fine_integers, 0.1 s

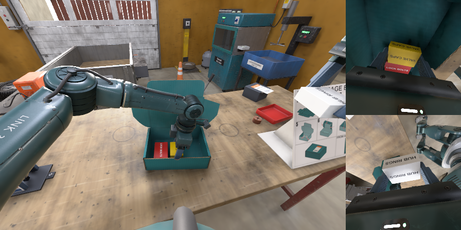R 371 -286 342, -2 30 -95, -100 -3 1, 73. L 460 14 44, -3 20 -98, -100 -9 1, 68. Base. Head 4 38. Camera 115 6 486, 79 5 -61, 7 -100 0
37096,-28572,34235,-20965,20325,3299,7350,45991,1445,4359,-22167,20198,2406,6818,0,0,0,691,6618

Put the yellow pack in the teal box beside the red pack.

37121,-28574,34287,-20961,20323,3307,6803,45985,1437,2466,-22176,20212,2361,6267,-5,18,-1,689,6619
